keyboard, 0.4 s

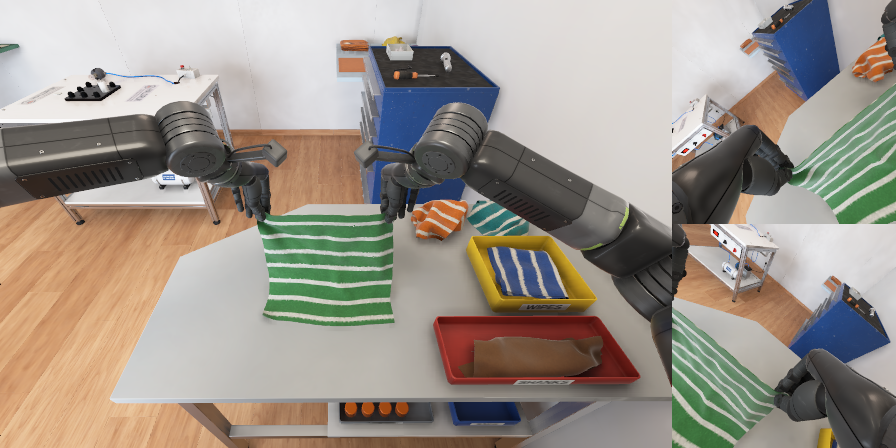R 101 376 431, -7 100 -6, -14 5 99, 0, tips 15 40 125, 20 50 126, 3 47 126, -12 47 122, -28 49 109. L -142 376 432, 6 100 -7, -13 -6 -99, 0, tips 14 -44 124, 20 -52 126, 5 -48 126, -13 -47 121, -27 -49 109. Base. Head 0 40. Camera 574, 0 68 73, 100 0 0

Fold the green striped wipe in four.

R> f24 w33 i1 L> d1 f25 w34 i1
